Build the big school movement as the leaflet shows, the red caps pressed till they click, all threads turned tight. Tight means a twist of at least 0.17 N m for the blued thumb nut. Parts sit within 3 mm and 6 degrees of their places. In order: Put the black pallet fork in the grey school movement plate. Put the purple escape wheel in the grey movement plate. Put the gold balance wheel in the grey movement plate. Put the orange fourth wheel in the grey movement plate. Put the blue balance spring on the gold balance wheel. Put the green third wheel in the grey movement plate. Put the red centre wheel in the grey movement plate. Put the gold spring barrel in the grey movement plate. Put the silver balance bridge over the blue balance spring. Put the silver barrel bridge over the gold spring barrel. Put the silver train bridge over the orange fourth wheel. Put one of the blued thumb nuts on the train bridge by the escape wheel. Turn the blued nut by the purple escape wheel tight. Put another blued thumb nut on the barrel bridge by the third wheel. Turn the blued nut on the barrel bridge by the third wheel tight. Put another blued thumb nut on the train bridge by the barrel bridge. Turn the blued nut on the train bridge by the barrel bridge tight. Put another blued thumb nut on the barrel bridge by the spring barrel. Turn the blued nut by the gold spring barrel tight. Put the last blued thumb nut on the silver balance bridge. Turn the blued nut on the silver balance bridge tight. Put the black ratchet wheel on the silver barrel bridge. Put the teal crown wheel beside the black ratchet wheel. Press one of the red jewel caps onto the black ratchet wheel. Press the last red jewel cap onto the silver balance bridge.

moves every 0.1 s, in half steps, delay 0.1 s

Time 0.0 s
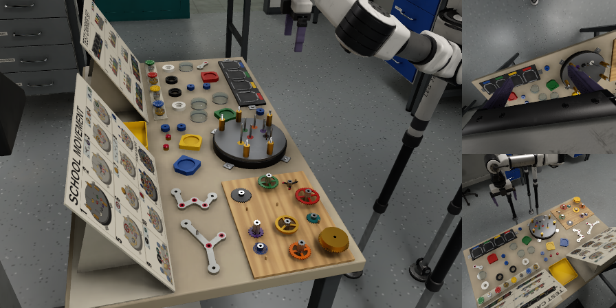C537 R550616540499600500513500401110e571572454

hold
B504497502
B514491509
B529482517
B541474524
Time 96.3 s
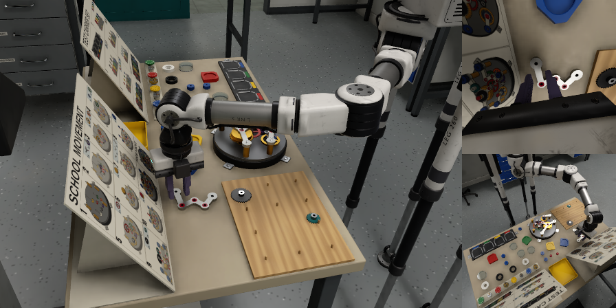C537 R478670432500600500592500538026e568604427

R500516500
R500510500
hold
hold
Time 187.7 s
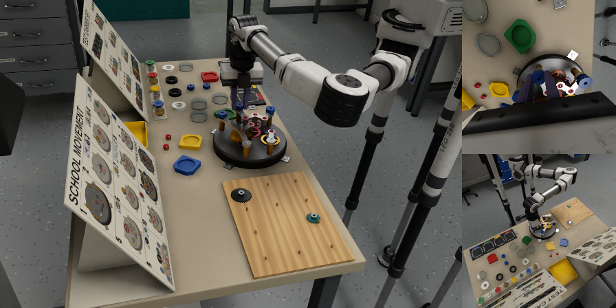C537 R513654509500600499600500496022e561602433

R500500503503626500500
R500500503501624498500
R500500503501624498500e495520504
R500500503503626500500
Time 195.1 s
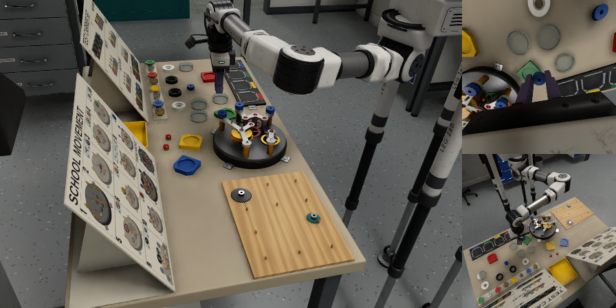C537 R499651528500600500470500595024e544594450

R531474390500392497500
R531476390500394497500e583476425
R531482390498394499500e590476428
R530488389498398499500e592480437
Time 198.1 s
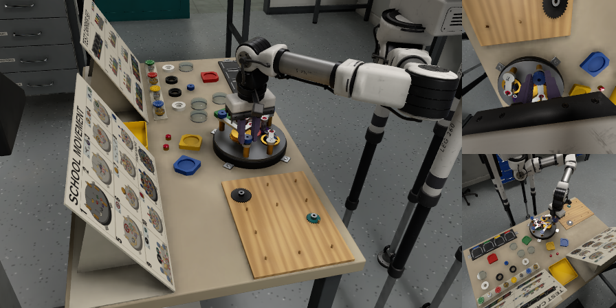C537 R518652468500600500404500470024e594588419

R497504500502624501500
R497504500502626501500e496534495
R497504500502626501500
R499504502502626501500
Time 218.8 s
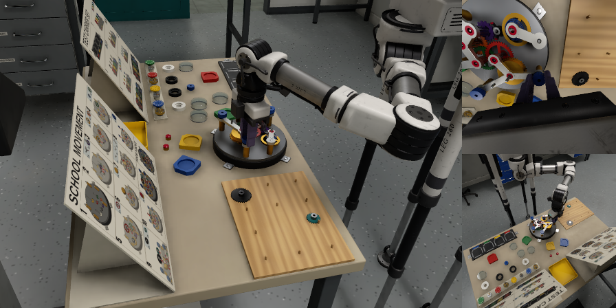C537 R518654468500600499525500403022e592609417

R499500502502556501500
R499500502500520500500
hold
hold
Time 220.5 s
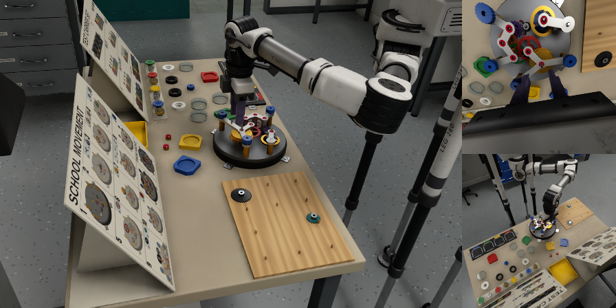C537 R509646489500600500538500407037e570596427

R452508612500416500500
R453512610500414500500
R454518609500410500500
R453526607499408502500
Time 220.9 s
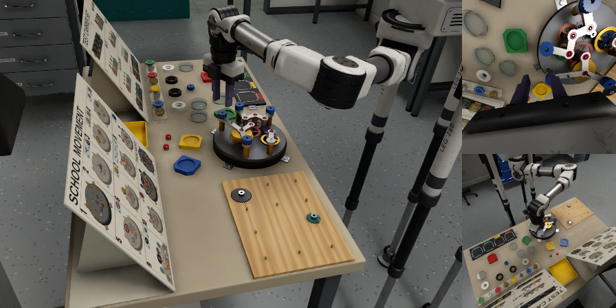C537 R499648511501600500582499443037e552592442

R453530607500408503500
R453532607500410503500
R454530606502412501500
R453530607500416500500
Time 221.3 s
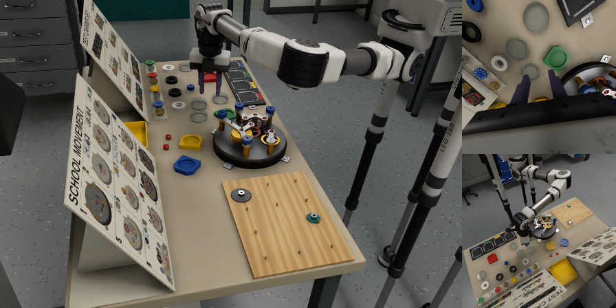C537 R490653530500600500600500494037e541592455

R453530607500420500500
R453532607499428502500
R454534603500436503500
R458532594500448503500
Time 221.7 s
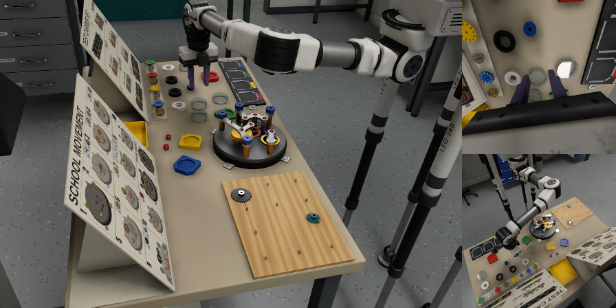C537 R481659551501600500588499547037e530594476

R466528574500462503500
R477520550500476503500
R489510521
R496502505
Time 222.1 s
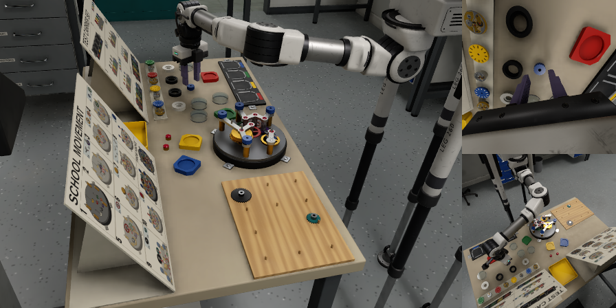C537 R474665568500600500570500571037e525598494

R500500500500500500500
R500500500
hold
R501502498
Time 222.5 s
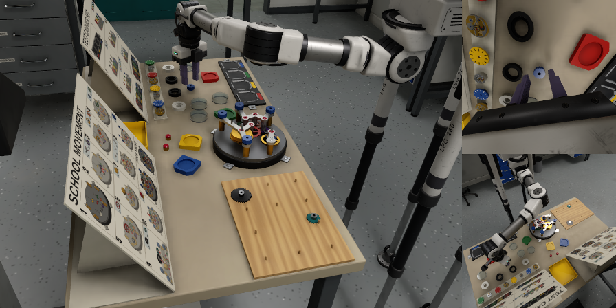C537 R474665568500600500570500571037e525598494

R500508500
R502518501
R502526501
R500530500
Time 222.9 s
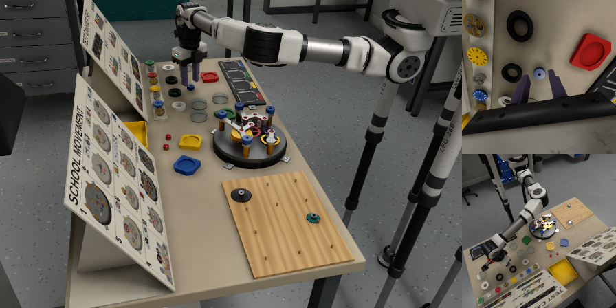C537 R474667568500600500570500571037e525600494

R498524499
R500514500
hold
hold
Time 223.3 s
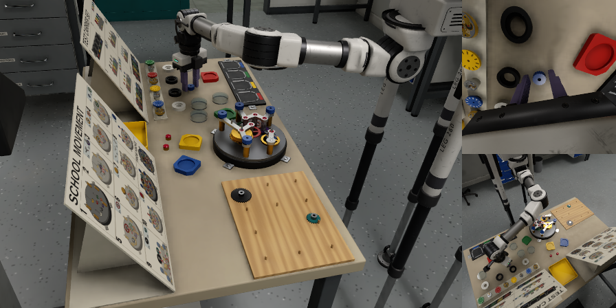C537 R474671568500600499570500571037e525602494

hold
R500500500500500500463
hold
hold
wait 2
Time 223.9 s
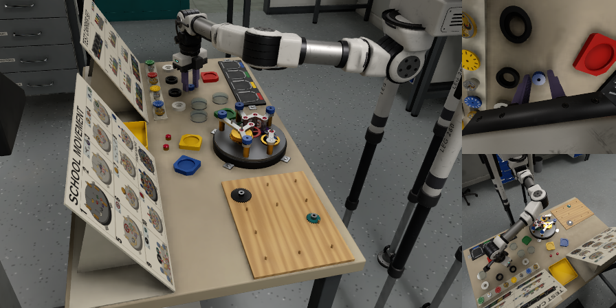C537 R474671568500600499570501571026e525602494

hold
R500494500
R500484500
R498470499
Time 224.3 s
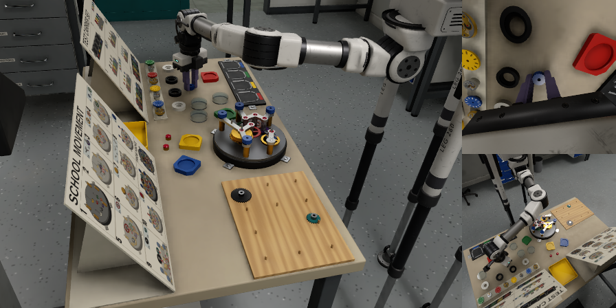C537 R474671568500600500570500571023e525601494

R498460499
R500464500
R500480500
hold
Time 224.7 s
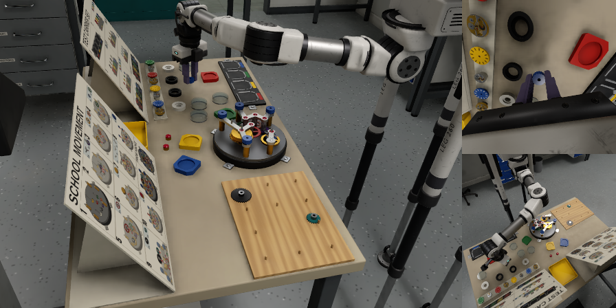C537 R474664568500600500570501571023e525598494

hold
hold
R519488472501486498500
R538476441501468498500
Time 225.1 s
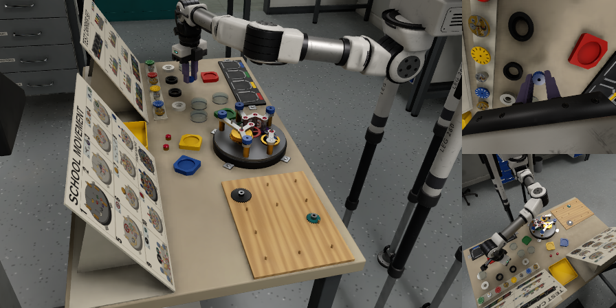C537 R474664568500600500570500571023e525598494

R550468412500448500500
R557468403500436500500
R561468398498424499500e544466390
R564468398500416497500e553466392
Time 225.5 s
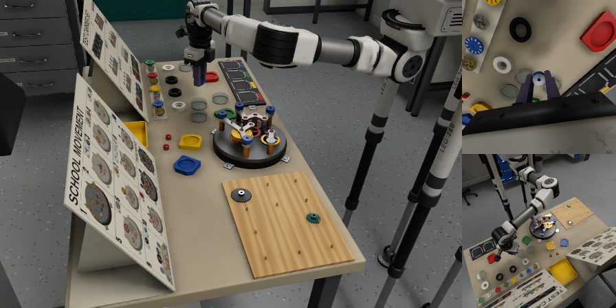C537 R484658551499600500540500592023e530592477

R562470396500410497500e561456401
R562470396500404497500e570450405
R562468396498400499500e575460409
R564470398498396499500e579484407
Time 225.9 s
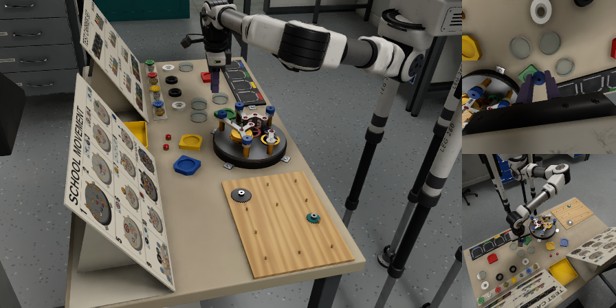C537 R498651529499600500470500595023e546581452

R562474396500396497500e585488412
R562480396500396497500e588504411
R563486395500398497500e596504418
R563496395498400499500e604496426
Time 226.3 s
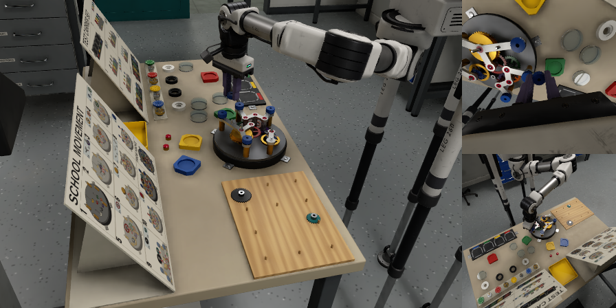C537 R509647511500600500420500560023e559581439

R563502395498404499500
R563502395498410499500
R563502395500418500500
R561502401501428498500
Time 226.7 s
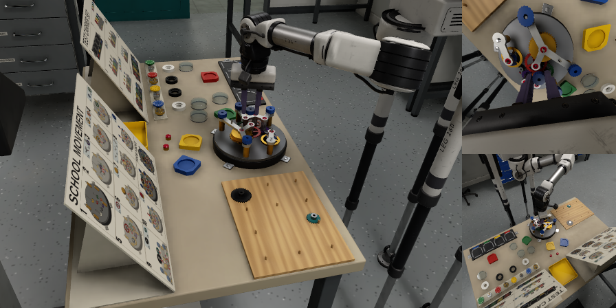C537 R522647490500600500400500500023e581578427

R553504415501444498500
R542504432498460499500e581500484
R528508454498476499500e551508489
R518512471498486499500e530506493
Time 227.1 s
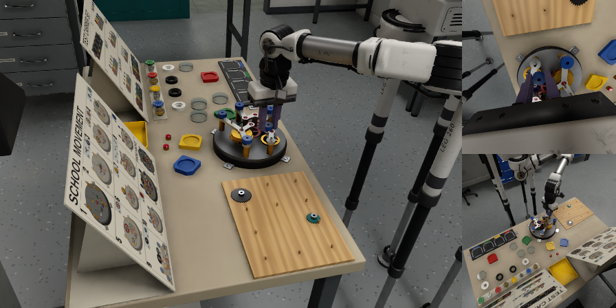C537 R533648473500600500407500464023e606577421

Re512502497
R501504496500498500500
hold
hold
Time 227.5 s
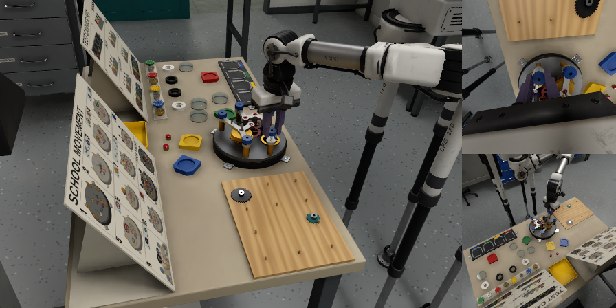C537 R533649472500600500408500461023e607577421

hold
R502502501
R503506500
R501510498
R500510500
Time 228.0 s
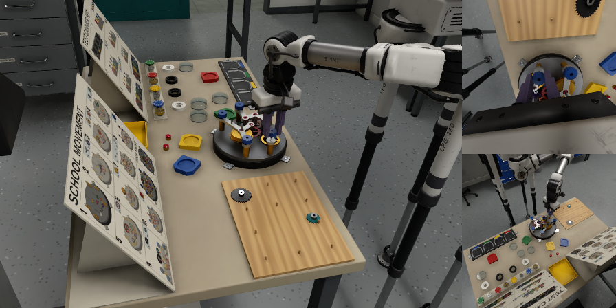C537 R534650471500600500408500461023e607578420

R500510500
R500512500
R500510500
R500510500500502500500
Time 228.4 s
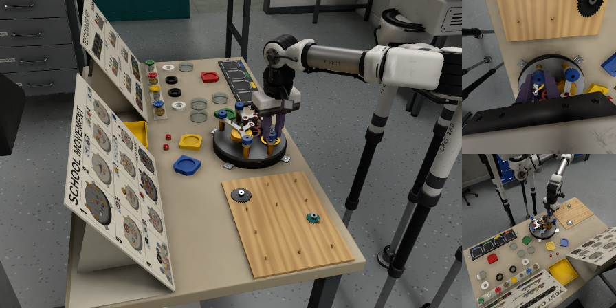C537 R534652472500600500408500461023e607578420

R500504500500516500500
R498504499500536500500
R498504499500572500500
R498504499502602501500
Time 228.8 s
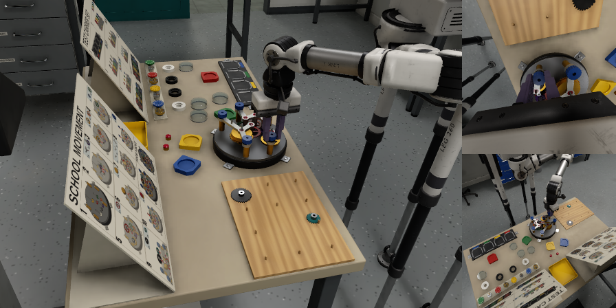C537 R534653472500600500403500476022e606580420

R500504500502620501500
R500504500500626503500
R500504500500626503500
R500504500502626501500
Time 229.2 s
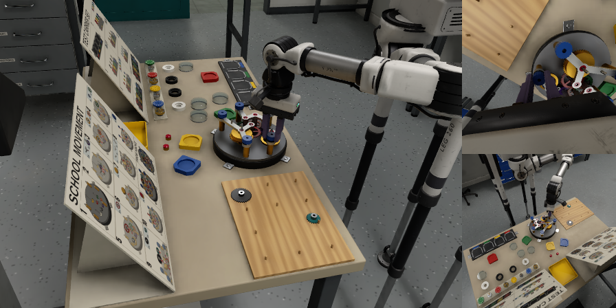C537 R534653472500600500416500554022e606585418

R500504500502626501500e496542492
R501504498502628501500
R501504498502626501500
R501504498502626501500
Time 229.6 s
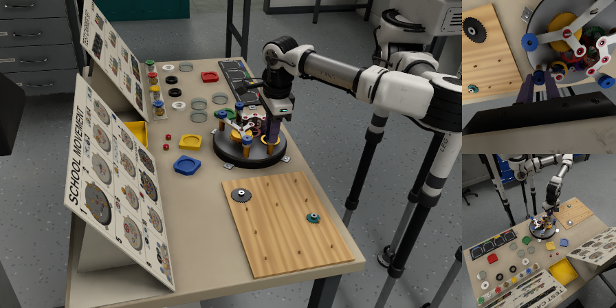C537 R533653472500600500496500600022e605594416

R501504498502626501500
R501504498502626501500
R502504497502626501500
R502504497500626500500
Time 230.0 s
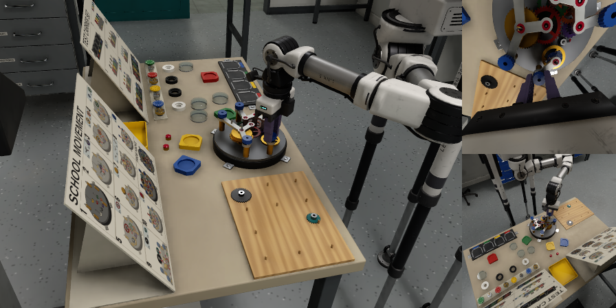C537 R534653472500600500565500576022e604598416

R501504496500626500500
R501504496500626500500
R501504496499626502500e496534499
R498504496500626503500
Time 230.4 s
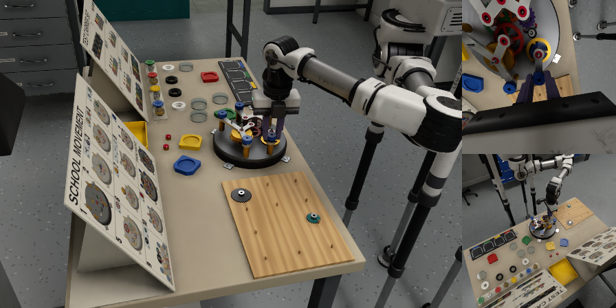C537 R534653472500600500599500489022e604604415

R498504496502626501500
R498504496502626501500
R498504496500626503500
R498504496500626503500
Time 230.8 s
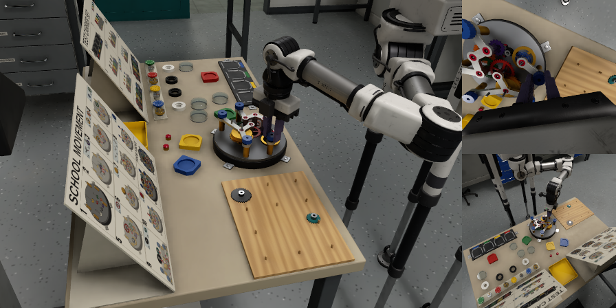C537 R534653472501600500557500418022e603608415

R497504498500626503500e506482499
R497504498500618503500
R497504498500578503500
R497504498502534501500
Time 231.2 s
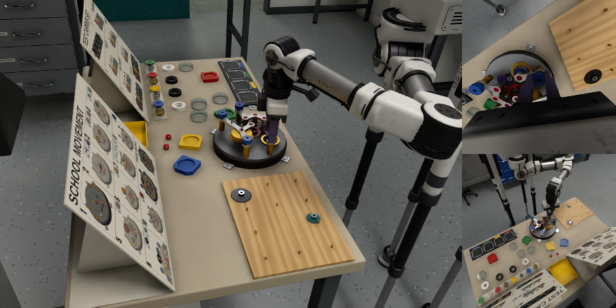C537 R534653472500600500489500401022e603606415

hold
hold
R496504499500500500510
R496504499499500502509
hold
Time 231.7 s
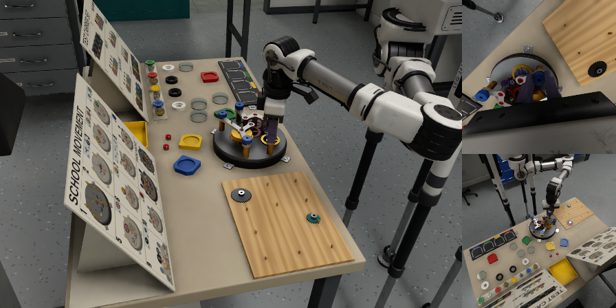C537 R534653472501600500483500402022e603606415

hold
hold
hold
R502498501500492500500
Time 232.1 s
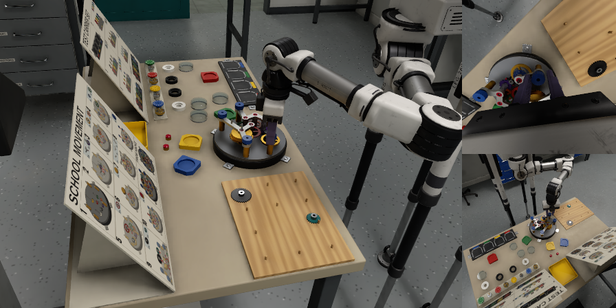C537 R534654471500600499483499401031e603607415

R500500500500452500500
R500500500500408500500
R501500498500382500500
R501500498501376498500
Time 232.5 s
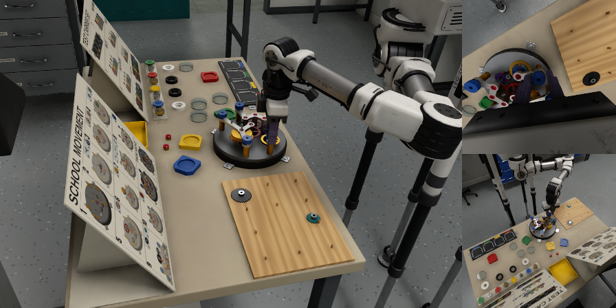C537 R534653472500600500513500401031e603605415

R500500500501376498500
R500500500500376500500
R500500500498376499500
R500500500500376500500
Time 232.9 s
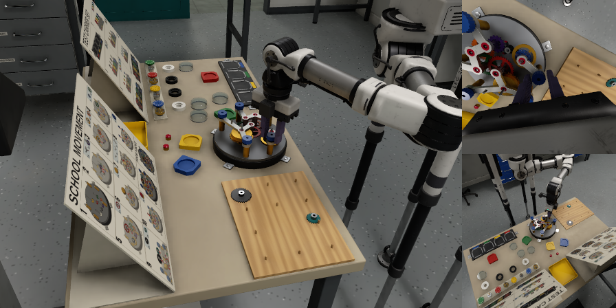C537 R534653471500600500583500444031e604601415

R500500500501376498500
R500500500500374500500
R500500500498374499500
R500500500498376499500
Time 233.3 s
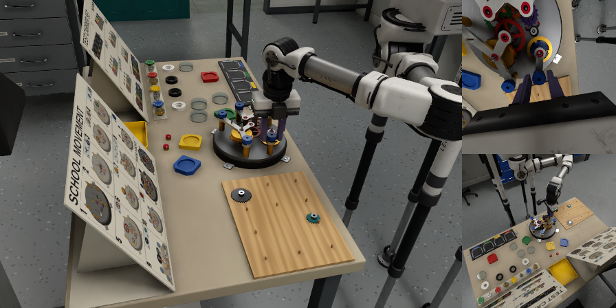C537 R534653471500600500593500537031e605593416

R500500500501376498500
R500500500500376500500
R500500500500376500500
R500500500500376500500
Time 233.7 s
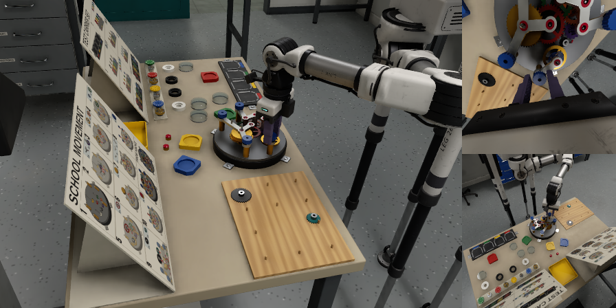C537 R534653471500600500543500590031e606589417

R500500500500374500500
R501500498498374499500
R501500498498376499500e503474510
R500498500500376500500e500504500
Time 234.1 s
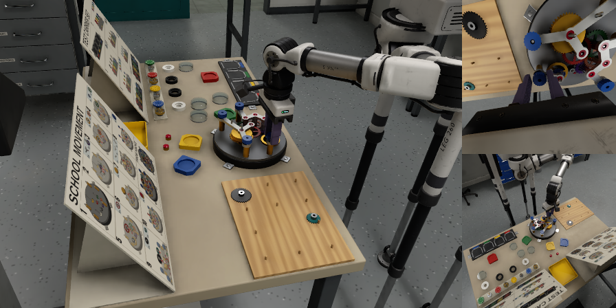C537 R534653471500600500450500587031e606580420

R500500500501376498500
R500500500501384498469e502486504
R500502500498424499500
R500500500500466500500
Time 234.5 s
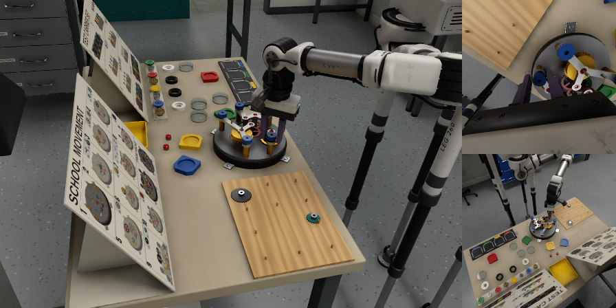C537 R534653471500600500405500532031e606580420

R500498500500494500500
R500500500
hold
R500500500500508500500
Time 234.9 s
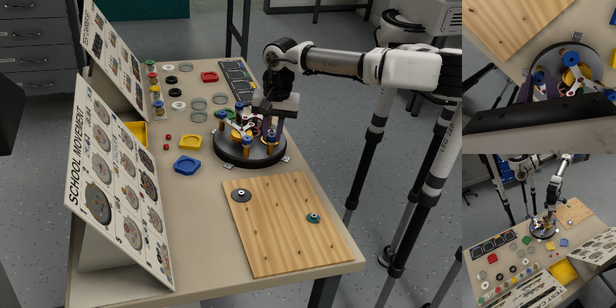C537 R534653472500600500402500517022e606579420

R500500500500548500500
R500500500500592500500
R500500500502620501500
R500500500502624501500
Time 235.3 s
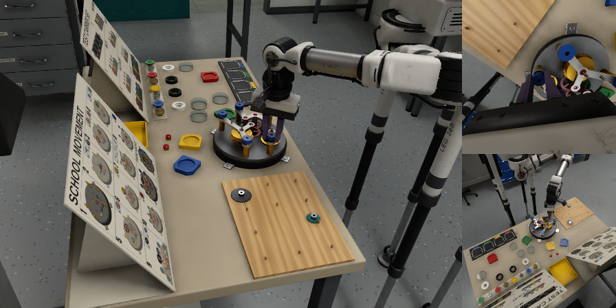C537 R534653472500600500411500546022e606581419

R500500500502626501500
R501500498502626501500e501542488
R501500498502626501500
R501500498502626501500
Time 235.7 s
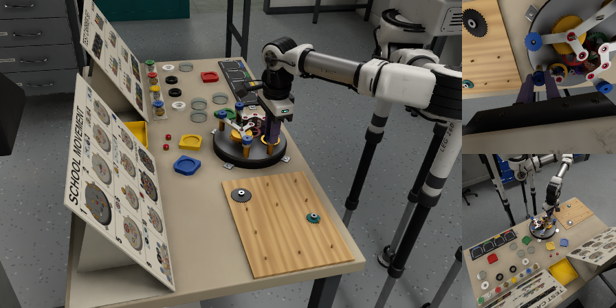C537 R533653472501600500488501599022e605590417

R501500498502626501500
R501500498502624501500
R501500498502624501500
R502500497502626501500
